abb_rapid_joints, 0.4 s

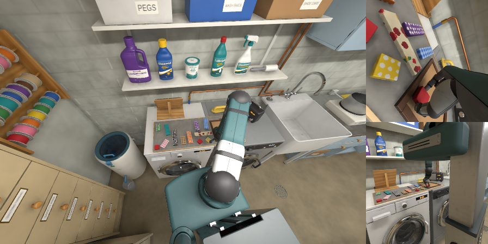R joints 37 69 110 -42 -37, 462 -308 36, -6 -40 -91, 99 -14 0, 22, tips 16 21 124, 15 71 125, 7 44 66. Torso joints 864. Base. Camera 12 152 958, 58 -17 -79, -28 -96 0
MoveAbsJ [36.6,68.6,110.3,-42.0,-36.7], vmax, fine, tool0;
g_MoveTo 21.9;
Set_thumb [16.1,20.8,124.2];
Set_index [15.5,71.4,125.2];
Set_middle [6.7,43.9,66.3];
Set_torso [864.2];
Set_base [0.0,0.0,0.0];

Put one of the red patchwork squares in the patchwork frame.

MoveAbsJ [36.2,69.6,109.7,-42.4,-36.4], vmax, fine, tool0;
g_MoveTo 6.9;
Set_thumb [15.4,23.3,124.2];
Set_index [15.3,68.8,125.2];
Set_middle [6.7,43.9,67.1];
